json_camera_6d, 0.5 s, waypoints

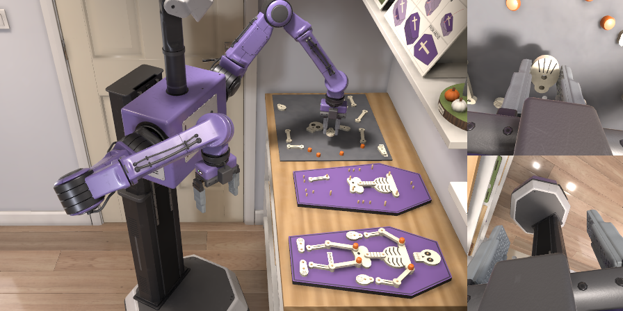R -42 109 1312, 1 81 59, -78 38 -50, 94. L 371 -96 1948, 1 81 59, -98 -11 17, 32. Base. Camera 1146, -1 -81 -59
{"right": {"position": [-0.042, 0.109, 1.312], "rotation": [0.630, 0.450, -0.633, -0.776, 0.377, -0.505], "gripper": 0.094}, "left": {"position": [0.371, -0.096, 1.948], "rotation": [-0.203, 0.583, -0.787, -0.979, -0.110, 0.170], "gripper": 0.032}, "base": [0.000, 0.000, 0.000]}

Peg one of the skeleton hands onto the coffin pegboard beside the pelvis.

{"right": {"position": [-0.042, 0.109, 1.312], "rotation": [0.630, 0.450, -0.633, -0.776, 0.378, -0.504], "gripper": 0.094}, "left": {"position": [0.397, -0.034, 1.860], "rotation": [-0.856, 0.314, -0.411, -0.517, -0.496, 0.698], "gripper": 0.023}, "base": [0.000, 0.000, 0.000]}
